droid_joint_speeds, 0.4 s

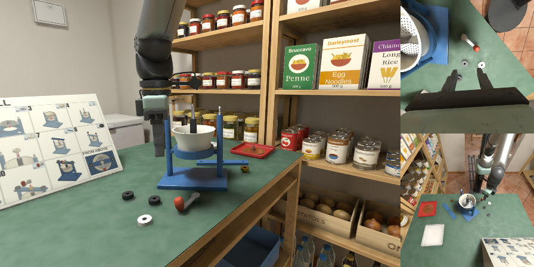R joints -2 31 -15 101 10 50 -65, 553 -84 150, 0 0 -100, -74 67 0, 46. Torso joints 578. Base. Camera 166 212 292, 65 -73 -22, -75 -66 -2

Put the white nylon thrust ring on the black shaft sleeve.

[-0.16, 0.24, 0.11, 0.25, 0.08, -0.49, 0.20, 0.58, 0.000, 0.000, 0.000, 0.000]
